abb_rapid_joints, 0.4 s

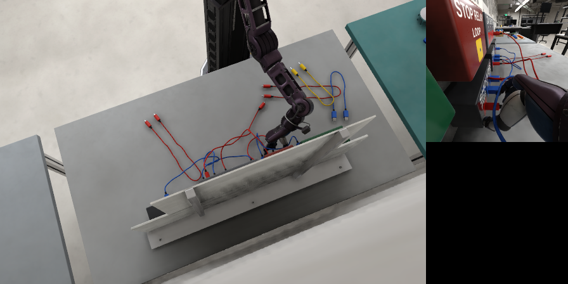R joints 31 8 6 52 -48 -75 143, 549 -405 901, 53 -38 -76, -60 -80 -3, 32, tips 13 9 104, 12 69 105, 5 37 61, -9 33 55, -18 33 48. Torso joints 822. Base. Camera 645 -773 2058, -23 19 -95, 67 74 -2
MoveAbsJ [31.4,8.4,5.6,51.7,-47.8,-75.1,142.6], vmax, fine, tool0;
g_MoveTo 31.8;
Set_thumb [13.2,8.9,104.0];
Set_index [12.4,69.1,104.9];
Set_middle [5.2,37.3,61.0];
Set_ring [-8.6,33.5,54.8];
Set_little [-18.3,33.4,47.6];
Set_torso [821.9];
Set_base [0.0,0.0,0.0];

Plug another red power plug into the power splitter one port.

MoveAbsJ [26.0,7.5,6.3,64.2,-46.9,-79.8,137.2], vmax, fine, tool0;
g_MoveTo 33.9;
Set_thumb [13.6,6.1,104.5];
Set_index [12.7,67.3,105.3];
Set_middle [5.0,36.7,62.3];
Set_ring [-8.6,33.5,55.1];
Set_little [-17.5,33.3,49.1];
Set_base [0.1,0.0,0.0];
